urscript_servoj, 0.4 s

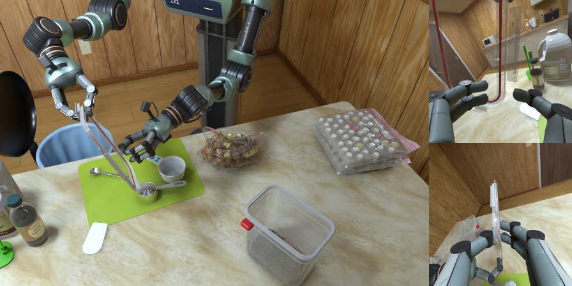R joints 71 -13 39 46 -66 60, 784 81 435, 44 80 -41, 74 -58 -34, 0, tips 0 -9 144, 12 5 146, -12 6 146. L joints 26 -2 88 28 -40 36, 759 145 300, 92 -33 -19, -38 -82 -43, 37, tips 0 28 130, 12 -26 130, -12 -26 131. Torso joints 730. Camera 1221 633 974, -63 -32 -71, -45 89 0
servoj([1.2458, -0.2262, 0.6855, 0.7966, -1.1595, 1.0482]) # right
rq_move(255) # right
set_thumb([0.000, -0.009, 0.144]) # right
set_index([0.012, 0.005, 0.146]) # right
set_middle([-0.012, 0.006, 0.146]) # right
servoj([0.4576, -0.0432, 1.5377, 0.4922, -0.7010, 0.6247]) # left
rq_move(181) # left
set_thumb([0.000, 0.028, 0.130]) # left
set_index([0.012, -0.026, 0.130]) # left
set_middle([-0.012, -0.026, 0.131]) # left
set_torso([0.730])

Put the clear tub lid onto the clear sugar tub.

servoj([1.2451, -0.2258, 0.6860, 0.7979, -1.1588, 1.0477]) # right
rq_move(254) # right
set_thumb([0.000, 0.011, 0.133]) # right
set_index([0.012, -0.012, 0.137]) # right
set_middle([-0.012, -0.010, 0.138]) # right
servoj([0.3264, 0.0096, 1.7966, 0.4792, -0.8121, 0.7151]) # left
rq_move(135) # left
set_thumb([0.000, 0.038, 0.137]) # left
set_index([0.012, -0.037, 0.138]) # left
set_middle([-0.012, -0.038, 0.139]) # left
